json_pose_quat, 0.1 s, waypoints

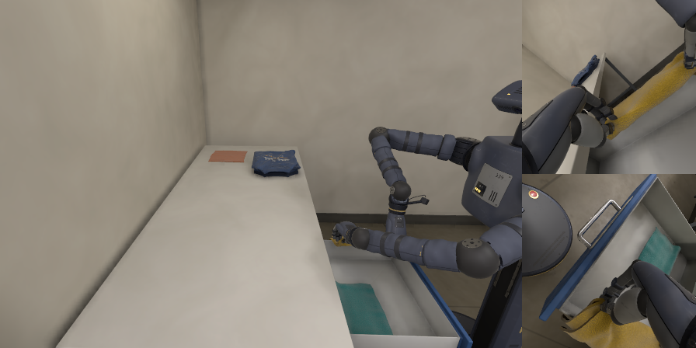R 374 -84 794, 8 -42 -90, 3 91 -42, 0, tips 14 37 124, 21 47 125, 6 51 126, -13 47 122, -28 49 109. L 561 -88 794, 9 -42 -90, 3 91 -42, 0, tips 12 -46 121, 22 -58 126, 3 -59 127, -13 -51 122, -28 -52 109. Base. Camera 899 899 1487, 0 -93 -38, -100 0 0
{"right": {"position": [0.374, -0.084, 0.794], "rotation": [0.042, 0.008, 0.976, -0.216], "gripper": 0.000, "thumb": [0.014, 0.037, 0.124], "index": [0.021, 0.047, 0.125], "middle": [0.006, 0.051, 0.126], "ring": [-0.013, 0.047, 0.122], "little": [-0.028, 0.049, 0.109]}, "left": {"position": [0.561, -0.088, 0.794], "rotation": [0.049, 0.003, 0.975, -0.217], "gripper": 0.000, "thumb": [0.012, -0.046, 0.121], "index": [0.022, -0.058, 0.126], "middle": [0.003, -0.059, 0.127], "ring": [-0.013, -0.051, 0.122], "little": [-0.028, -0.052, 0.109]}, "base": [0.000, 0.000, 0.000]}

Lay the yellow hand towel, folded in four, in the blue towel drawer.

{"right": {"position": [0.373, -0.069, 0.783], "rotation": [0.045, 0.004, 0.974, -0.220], "thumb": [0.021, 0.079, 0.098], "index": [0.018, 0.023, 0.111], "middle": [0.005, 0.037, 0.118], "little": [-0.028, 0.050, 0.109]}, "left": {"position": [0.561, -0.074, 0.783], "rotation": [0.050, 0.003, 0.973, -0.226], "thumb": [0.021, -0.080, 0.099], "index": [0.019, -0.033, 0.113], "middle": [0.005, -0.042, 0.118]}, "base": [-0.001, 0.000, 0.000]}
